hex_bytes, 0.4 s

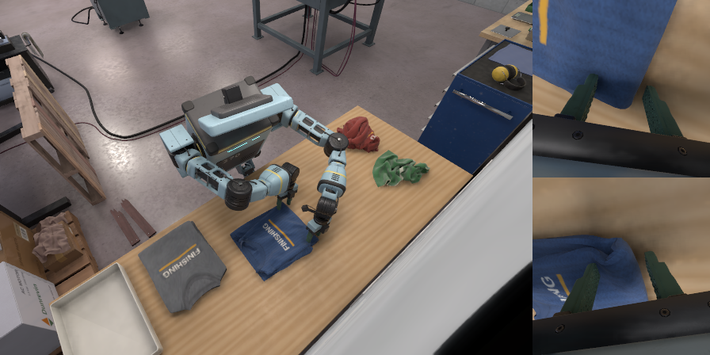R 53 1172 711, -12 96 -27, 77 26 58, 56. L 184 1176 540, -17 97 -20, 75 26 61, 56. Base. Camera 1207, -2 80 60, 100 3 0

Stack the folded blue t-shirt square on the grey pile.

8007FB8218008008007C87FE7FB8208008008007D1800800800
